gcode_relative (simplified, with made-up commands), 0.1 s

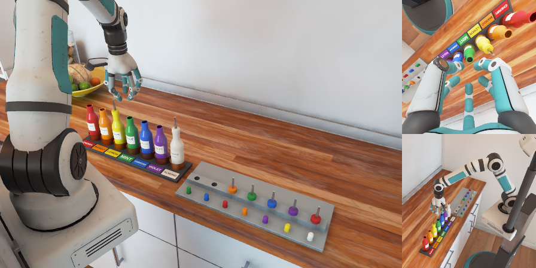R 448 394 263, 0 1 -100, 95 32 0, 41, tips 0 -28 147, 27 -9 146, 17 23 146, -17 23 147, -27 -9 147. Base. Camera -40 -514 774, 56 60 -57, 73 -69 -1

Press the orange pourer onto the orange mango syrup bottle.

G91 G1 X6.6 Y-23.1 Z-0.9 A0.0 B0.0 C0.0 S41.1
